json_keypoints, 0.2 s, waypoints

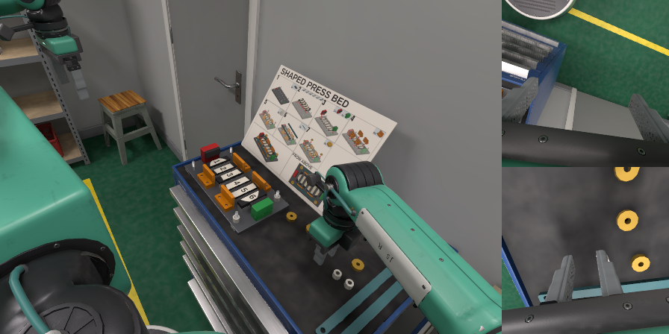R 484 -287 68, -1 0 -100, 98 -17 -1, 27. L 297 379 276, 0 0 -100, 0 100 0, 110. Base. Camera 108 -388 593, 58 50 -64, 69 -73 5
{"right": {"points": [485.4, -287.3, 187.7, 461.2, -282.8, 68.0, 507.4, -290.9, 67.5]}, "left": {"points": [297.2, 379.1, 395.7, 297.0, 443.9, 275.6, 297.1, 313.9, 275.8]}, "base": [0.0, 0.0, 0.000]}

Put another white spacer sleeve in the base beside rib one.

{"right": {"points": [499.9, -318.0, 170.5, 474.0, -313.9, 50.7, 523.1, -323.1, 50.2]}, "left": {"points": [297.2, 378.9, 395.7, 297.1, 443.8, 275.6, 297.2, 313.8, 275.7]}, "base": [0.0, -0.1, -0.001]}
